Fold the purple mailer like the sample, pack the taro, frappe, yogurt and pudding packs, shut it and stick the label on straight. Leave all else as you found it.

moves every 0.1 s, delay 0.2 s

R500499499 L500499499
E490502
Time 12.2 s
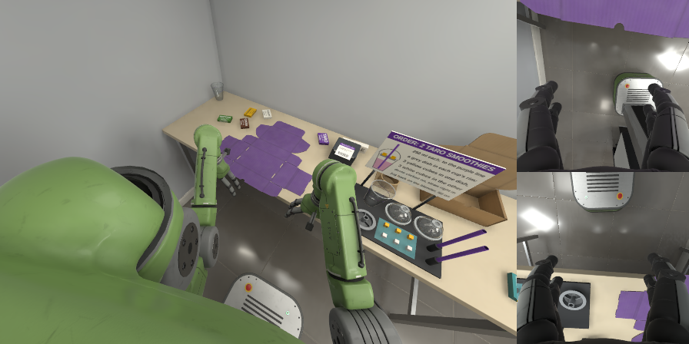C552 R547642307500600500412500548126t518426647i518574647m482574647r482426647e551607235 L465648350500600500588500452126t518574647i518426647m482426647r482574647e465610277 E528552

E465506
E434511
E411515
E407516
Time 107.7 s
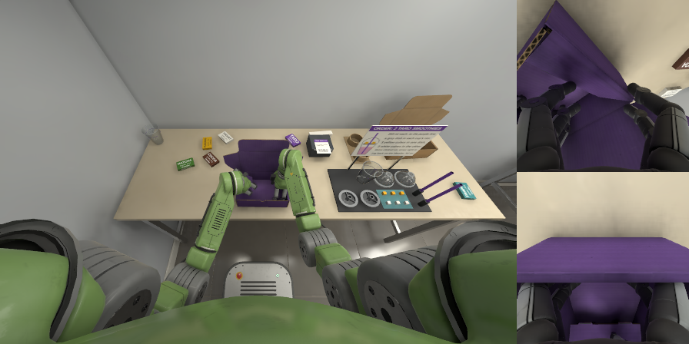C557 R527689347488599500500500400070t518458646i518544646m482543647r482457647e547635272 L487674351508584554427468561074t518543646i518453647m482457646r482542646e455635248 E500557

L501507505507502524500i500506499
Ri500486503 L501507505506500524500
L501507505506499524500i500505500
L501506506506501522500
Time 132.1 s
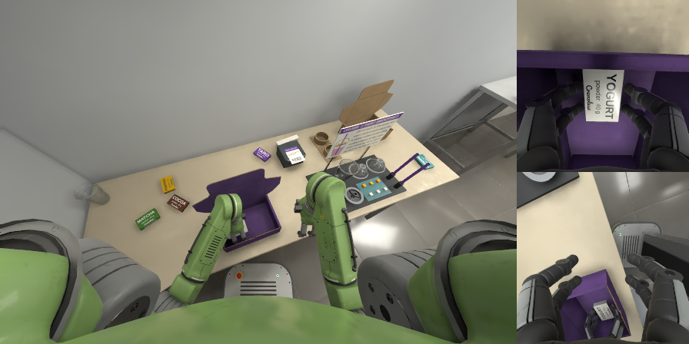C557 R545657298500600500499500400070t518457647i518543647m482543647r482457647e554618225 L479687299500600500466500594062t518539646i518461647m482461646r482539647e447633230 E500557

hold
hold
hold
L500500500
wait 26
L500497500
L500480500
L500461499
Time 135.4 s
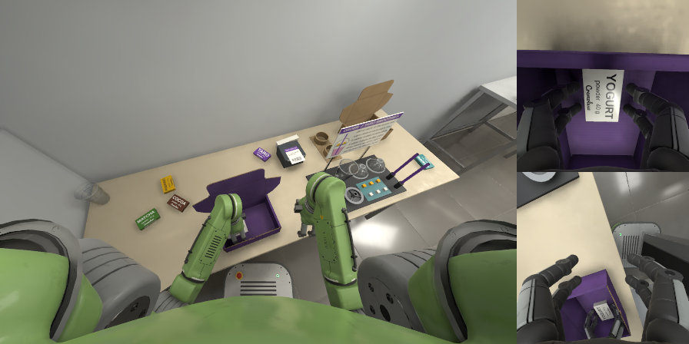C557 R545657298500600500499500400070t518457647i518543647m482543647r482457647e554618225 L479686299500600500466500594067t518541646i518459647m482459646r482541646e447633230 E500557

L501453496
L503452493500501500500t500503500i500498500m500497500r500503500
L506451492505505501500t500505500i500495500m500495500r500505500
L510449492511509502500r500505500
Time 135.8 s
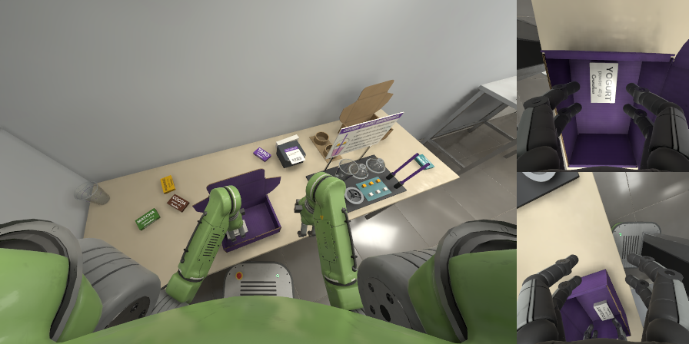C557 R545657298500600500499500400070t518457647i518543647m482543647r482457647e554618225 L480670298500600501466499594067t518541646i518459647m482459646r482541646e447629231 E500557

L513447492515512503500
L513446493518514503500
L510445495520514504500
L505444498520513505500
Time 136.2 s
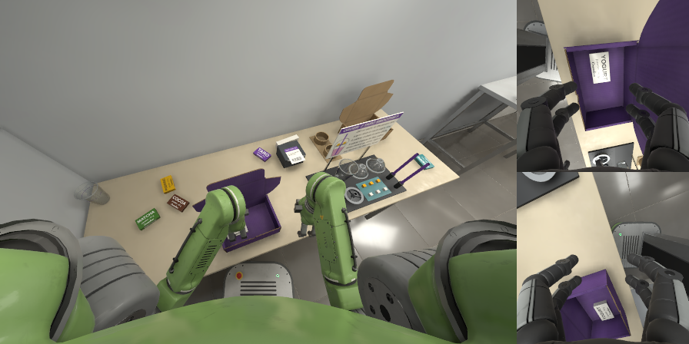C557 R545657298500600500499500400070t518457647i518543647m482543647r482457647e554618225 L484647295498598519480481596076t518546646i518454647m482454646r482546647e443621230 E500557

L500445503520511505500
L496446509519510504500
L492449516517508503500
Re500499500 L488453523515506503500e515503507
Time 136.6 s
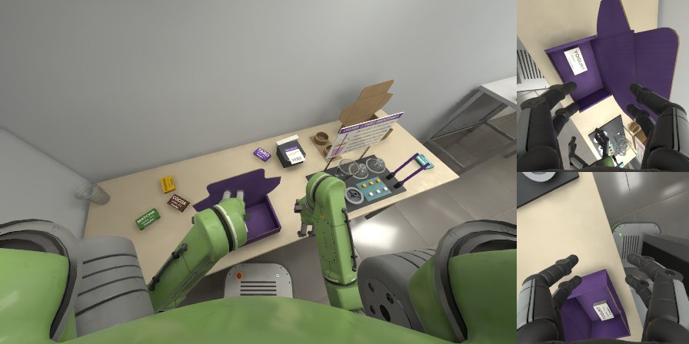C557 R545657298500600500499500400070t518457647i518543647m482543647r482457647e554618225 L486623297499588548499452588076t518546646i518454647m482454646r482546646e436614232 E500557

L484459530513504502500
L482464537510502501500
L480471542508501500500
L479477546507500499500
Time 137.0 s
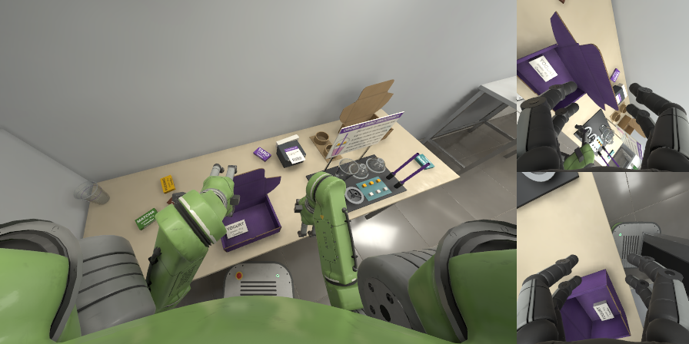C557 R545656298500600500499500400070t518457647i518543647m482543647r482457647e554618225 L480602308501576565508435576076t518546646i518454647m482454646r482546646e442615235 E500557

L478483549506499498500
L476488550505498498500
L474494550504498498500
L472500548504498498500
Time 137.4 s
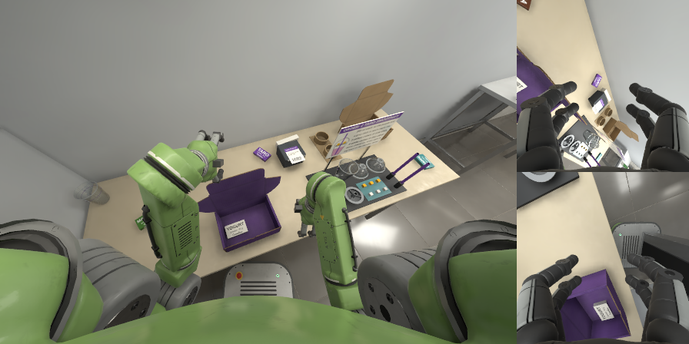C557 R545656298500600500499500400070t518457647i518543647m482543647r482457647e554618225 L470593329502570571506429570076t518546646i518454647m482454646r482546646e454615246 E500557

L469508544504497499500
L468517540501497500500
L469528534493500504500
L470537528486504508500
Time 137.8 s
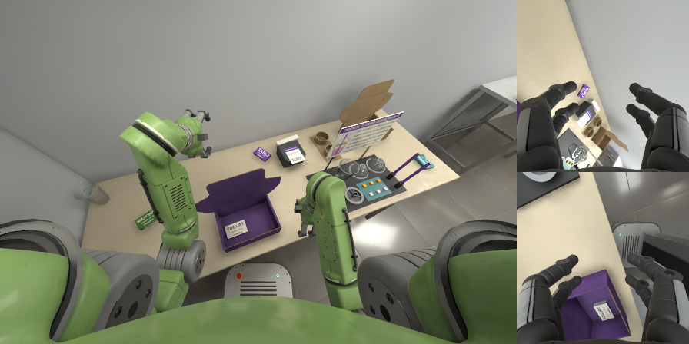C557 R545656298500600500499500400070t518457647i518543647m482543647r482457647e554618225 L458594349501567575503425567076t518546646i518454647m482454646r482546646e455618262 E500557

L470543521484507510500
L469545516484510511500
L468545511485512510500
L466544507486514510500
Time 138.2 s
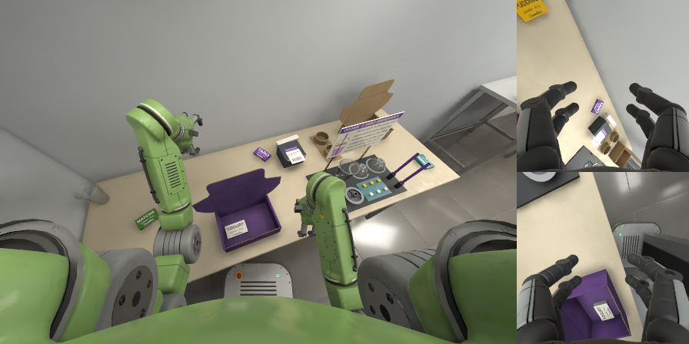C557 R545656298500600500499500400070t518457647i518543647m482543647r482457647e554618225 L444611361497580560517441579076t518546646i518454647m482454646r482546646e451617270 E500557

L465544503487516509500
L464543500487517508500
L462541497486519507500
L461539495485519506500
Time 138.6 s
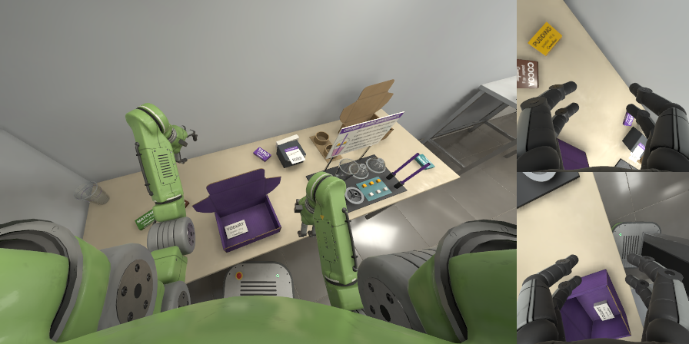C557 R545656298500600500499500400070t518457647i518543647m482543647r482457647e554618225 L429630364496590542542463583076t518546646i518454647m482454646r482546646e447616274 E500557

L460537493485519505500
L459536492485519504500
L459535490486519503500
L458533488488519501500
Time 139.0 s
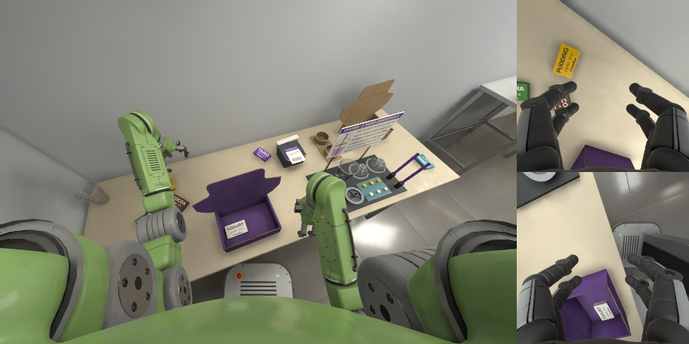C557 R545656298500600500499500400070t518457647i518543647m482543647r482457647e554618225 L411648361498598521568486572076t518546646i518454647m482454646r482546646e440613279 E500557

L457532487489519500500
L460529488491517500500
L476517492496510501500
L492505497
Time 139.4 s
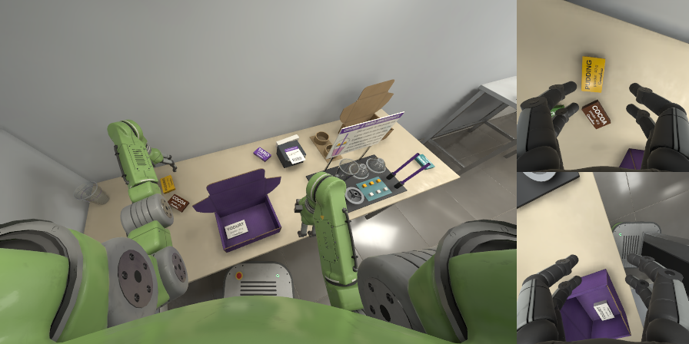C557 R545656297500600500499500400070t518457647i518543647m482543647r482457647e555618225 L392663356501600502586498551076t518546646i518454647m482454646r482546646e430609287 E500557

hold
L502497499500500501500
L502498499
hold
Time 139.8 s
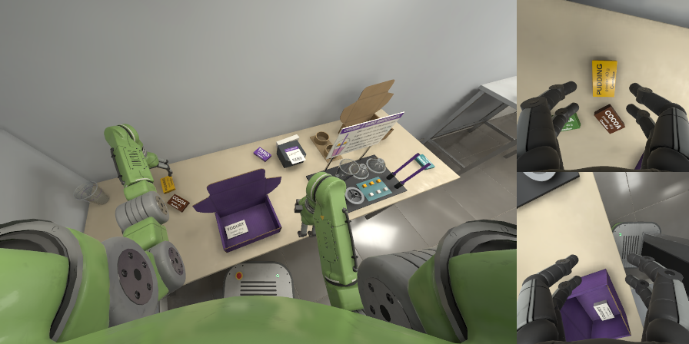C557 R545656297500600500499500400070t518457647i518543647m482543647r482457647e555618225 L388666355500600500589500546076t518546646i518454647m482454646r482546646e427609288 E500557

hold
hold
hold
L501498499
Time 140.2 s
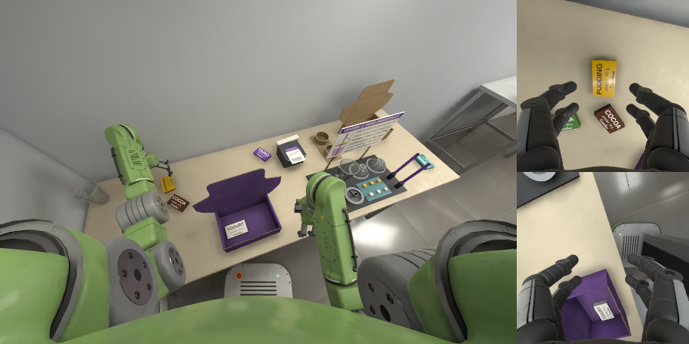C557 R545656297500600500499500400070t518457647i518543647m482543647r482457647e555618225 L388666355500600500589500546076t518546646i518454647m482454646r482546646e427608288 E500557

hold
hold
L501499499
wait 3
L501515500t500499500i500501500m500501500r500499500
L501532500t500495500i500506500m500507500r500493500
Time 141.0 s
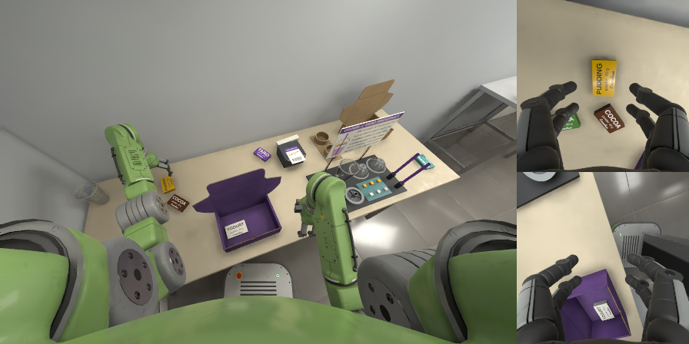C557 R545656297500600500499500400070t518457647i518543647m482543647r482457647e555618225 L388666355500600500589500546076t518546646i518454647m482454646r482546646e427608288 E500557

L501536500t500497500i500502500m500502500r500498500
L501532500t500497500i500504500m500504500r500496500
L501528500t500500501i500501500m500499500r500500501
L501524499r500500501
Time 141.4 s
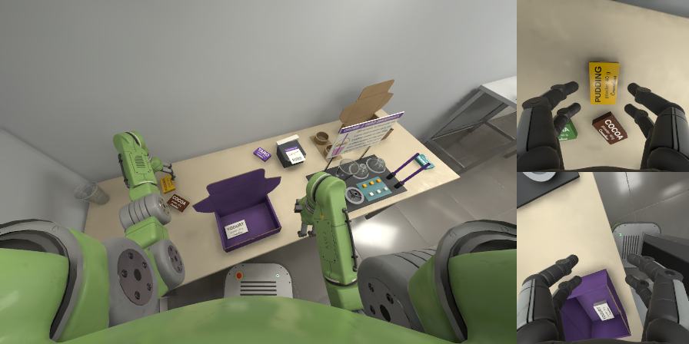C557 R545656297500600500499500400070t518457647i518543647m482543647r482457647e555618225 L388675355500600500589500546071t518543646i518457647m482457646r482543646e427612289 E500557

L501513499m500499500r500501500
Lt500500499
Lt500500499r500500499
Lt500498500i500503500m500503500r500498500
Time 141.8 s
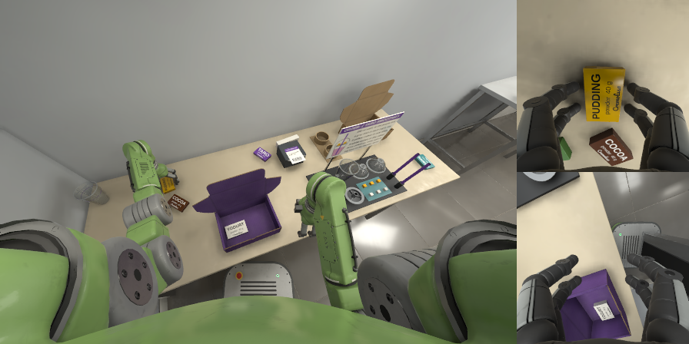C557 R545656297500600500499500400070t518457647i518543647m482543647r482457647e555618225 L389687355500600500589500546069t518543647i518458647m482457646r482543647e427615289 E500557

Lt500492500i500508500m500509500r500492500
Lt500488500i500512500m500512500r500488500
Lt500488500i500511500m500511500r500488500
Lt500497499i500505499m500505499r500495499
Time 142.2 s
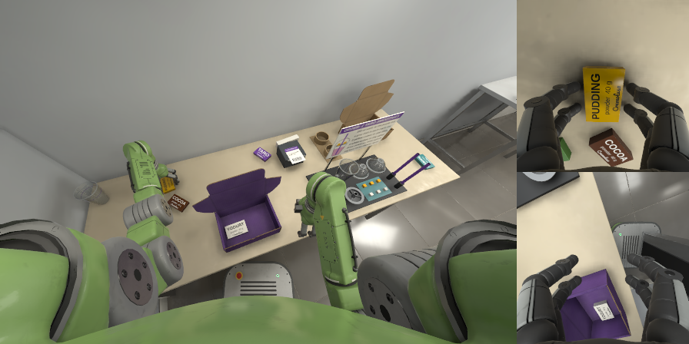C557 R545656297500600500499500400070t518457647i518543647m482543647r482457647e555618225 L389687355500600500589500546064t518540647i518460647m482460646r482541647e427615289 E500557

Lt500495498i500510498m500509498r500492498
Lt500492498i500515497m500514497r500488497
Li500513497
Lm500512498
Lm500511498r500488498
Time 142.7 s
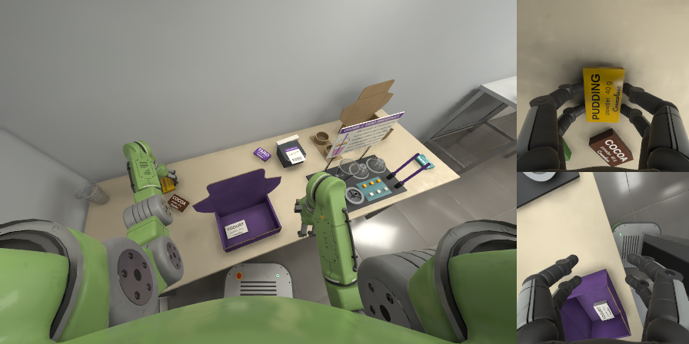C557 R545656297500600500499500400070t518457647i518543647m482543647r482457647e555618225 L389687355500600500589500546050t518533646i518468646m482468646r482533646e427615289 E500557

Lt500491498i500511498
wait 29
L501479499
L501459500
L506452502501499500500
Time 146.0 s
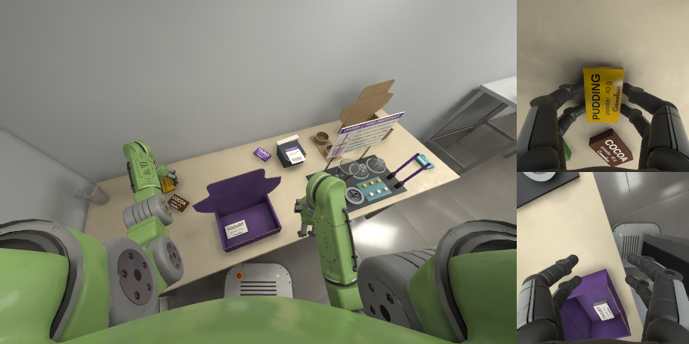C557 R545656297500600500499500400070t518457647i518543647m482543647r482457647e555618225 L389687355500600500589500546049t518533646i518468646m482468646r482533646e427615289 E500557

L514455505503498501500
R502499499 L526458512505496502500
R503499499 L537463517507493503500
L543465516509491503500
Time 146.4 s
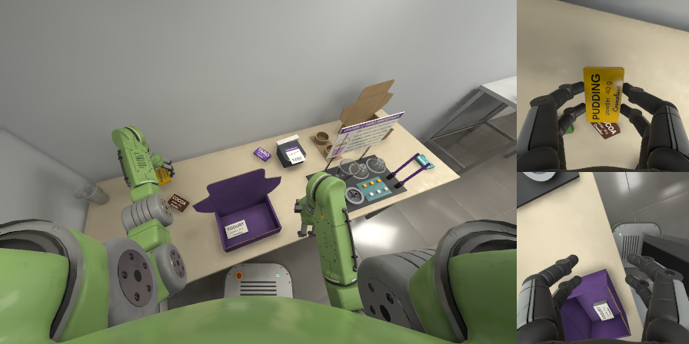C557 R545656297500600500499500400070t518457647i518543647m482543647r482457647e555618225 L393667357498600504588499548049t518533646i518468646m482468646r482533646e429611288 E500557

R503500499 L545466512510489502500
R503499499 L545466506511486501500
R502499499 L545466502512484500500
R502499499 L544464498513482499500
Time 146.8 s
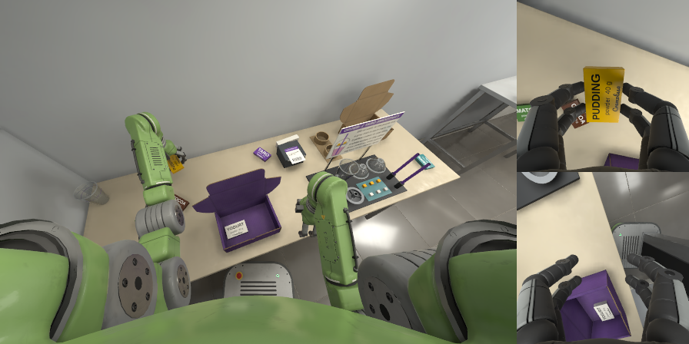C557 R546656297500600500499500400070t518457647i518543647m482543647r482457647e554618224 L411652364493598517579495561049t518533646i518468646m482468646r482533646e438612284 E500557

R502499499 L542463495515481497500
R502499499 L540462491516481495500
R502499499 L537460488517481493500
R503499499 L533457487518481491500
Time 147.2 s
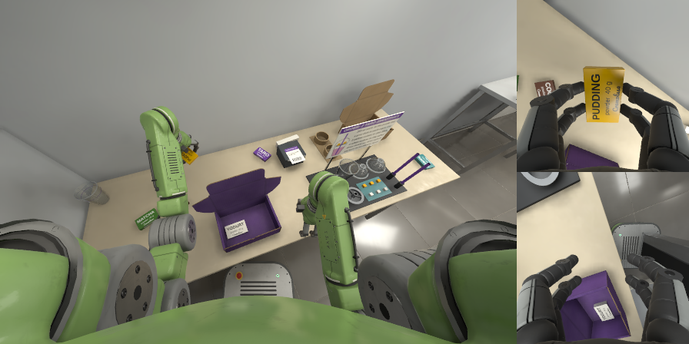C557 R547656298500600500499500400070t518457647i518543647m482543647r482457647e554617225 L430636364487592536560478577049t518533646i518468646m482468646r482533646e447615276 E500557

L530456485519482488500
R502499499 L528455484519485486500
R502498499 L526454485518487484500
R502498499 L525453486518490481500
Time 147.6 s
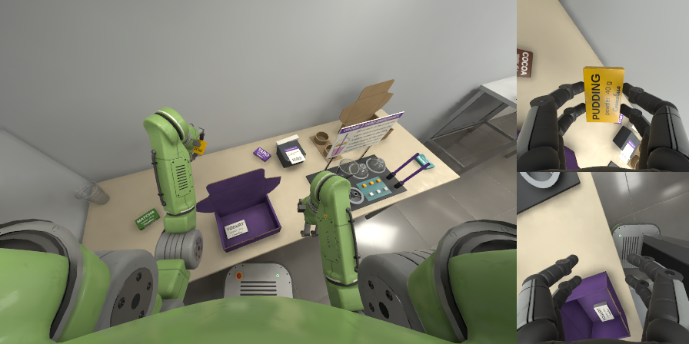C557 R548656298500600500499500400070t518457647i518543647m482543647r482457647e554617225 L444616358488581557532448580049t518533646i518468646m482468646r482533646e452618268 E500557

L524456483516493480500
R502499500 L521469472511496483500
L519484459505500488500
R501499499 L519494450501502491500
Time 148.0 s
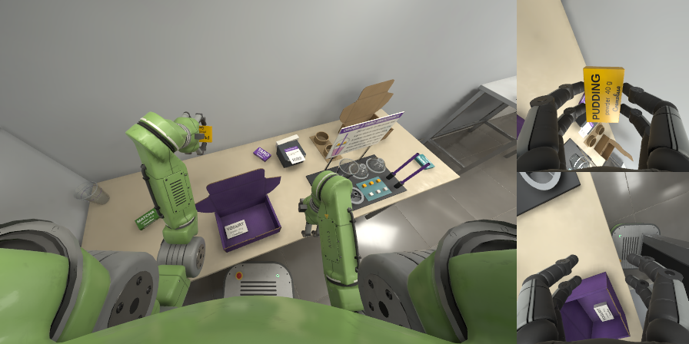C557 R549655298500600500499500400070t518457647i518543647m482543647r482457647e553617224 L455597351499566575503425566049t518533646i518468646m482468646r482533646e454620264 E500557

R501499498 L520499448499503492500
R502499498 L524502449499503494500
L528506452499503496500
R501499500 L531511458498502498500
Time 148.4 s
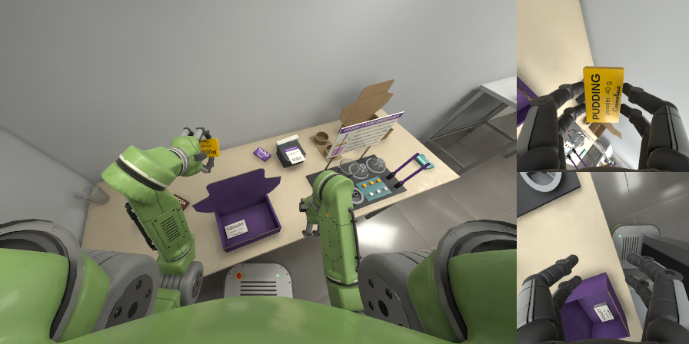C557 R549655298500600500499500400070t518457647i518543647m482543647r482457647e553616225 L464594330510564577494424564049t518533646i518468646m482468646r482533646e454623250 E500557

R501499500 L534515464497501499500
R502500500 L536520468495501500500
R502500500 L538525471493501501500
R502499500 L539531476491500502500
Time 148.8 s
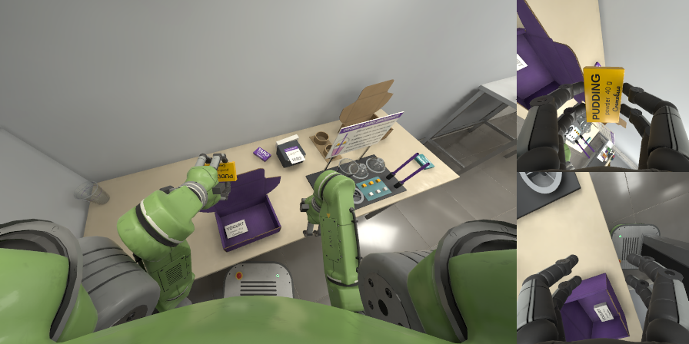C557 R550655298500600500499500400070t518457647i518543647m482543647r482457647e553616225 L478599312513565575492425566049t518533646i518468646m482468646r482533646e447625235 E500557

R502499500 L539536481488499502500
R502500500 L535541486484497501500
R503499500 L531544490482496501500
L525548495479495500500e517498506
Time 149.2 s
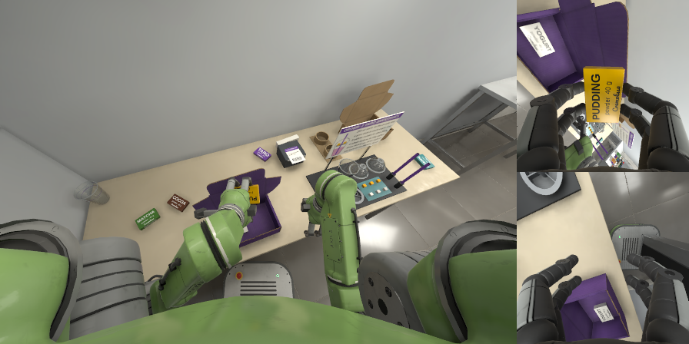C557 R551654298500600500499500400070t518457647i518543647m482543647r482457647e553616224 L495614302510576564493436576049t518533646i518468646m482468646r482533646e441622238 E500557

R502499500 L519551501477493499500e518497505
L511552506475491499500
R501500500 L506553510474489499500
R501499500 L501552514475488500500
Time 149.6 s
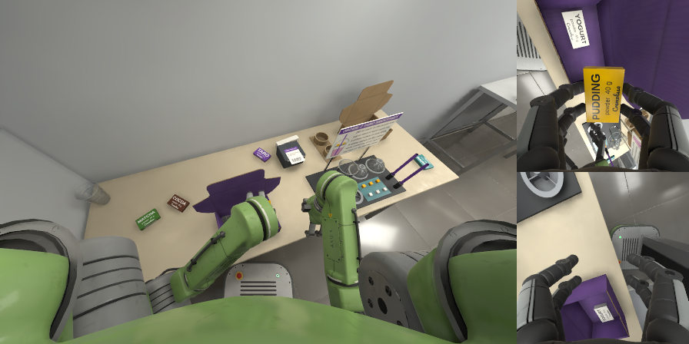C557 R552655298500600500499500400070t518457647i518543647m482543647r482457647e552617225 L504637300504592538484463592049t518533646i518468646m482468646r482533646e448623241 E500557

R501499500 L498549516476488500500
L497532512483491499500
L498512505
hold
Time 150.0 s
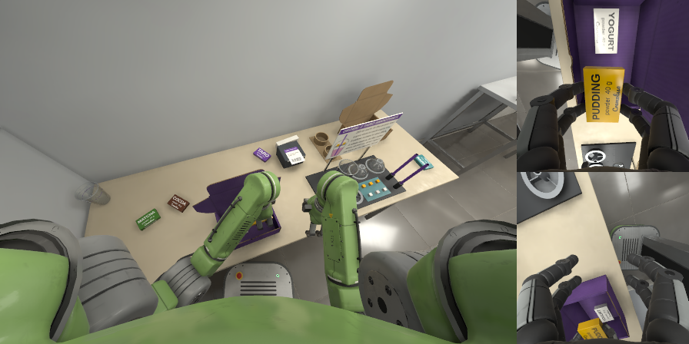C557 R552655298500600500499500400070t518457647i518543647m482543647r482457647e552616224 L505659304499600502467497594049t518533646i518468646m482468646r482533646e457625248 E500557

R500499498
hold
hold
hold
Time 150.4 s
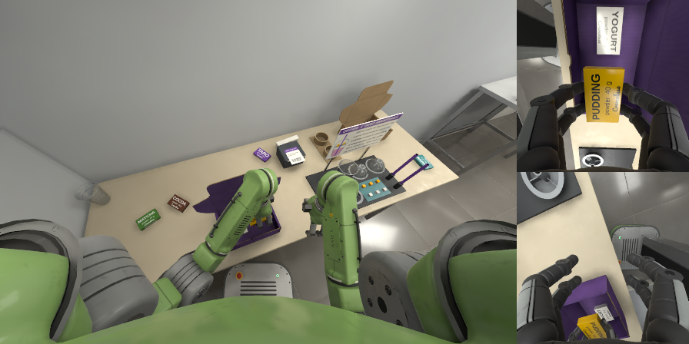C557 R552655298500600500499500400070t518457647i518543647m482543647r482457647e552616224 L504660305500600500466500594049t518533646i518468646m482468646r482533646e458625250 E500557

R499500500 L499500500
L499500500
Le497479496
Le497478496
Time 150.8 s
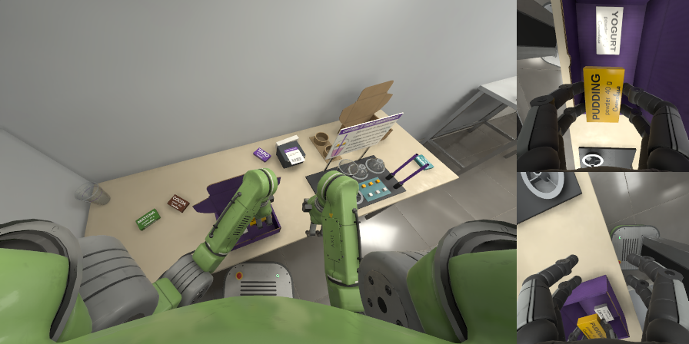C557 R552655298500600500499500400070t518457647i518543647m482543647r482457647e552616224 L504660305500600500466500594049t518533646i518468646m482468646r482533646e458625250 E500557

Le496478496
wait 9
L498515502
L497530505e498512498
L497534506e497509497
L497534505500500500500
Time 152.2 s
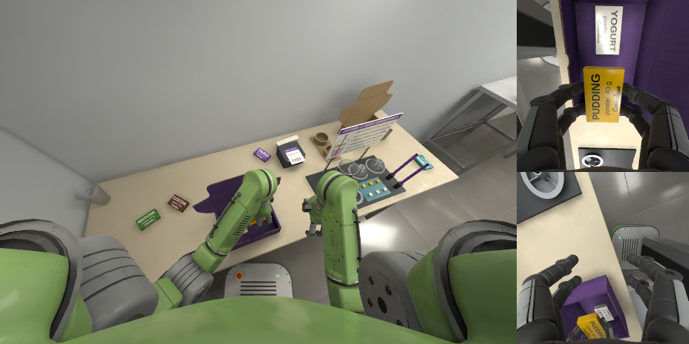C557 R552655298500600500499500400070t518457647i518543647m482543647r482457647e552616224 L504663306500600500466500594049t518533646i518468646m482468646r482533646e458627250 E500557

L498531503
L499527501
L500525499
L500524499t500494499i500509498m500509498r500491498
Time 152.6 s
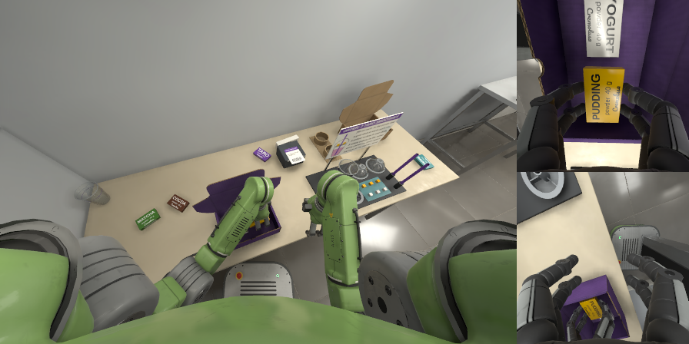C557 R552655298500600500499500400070t518457647i518543647m482543647r482457647e552616224 L503678308499600499466500594049t518533646i518468646m482468646r482533646e457632249 E500557

L500514500t500498500i500503500m500503500r500497500
L499504499t500501500i500499500m500499500r500501500
Lt500501500i500499500m500499500r500501500
Lt500502500i500498500m500498500r500502500
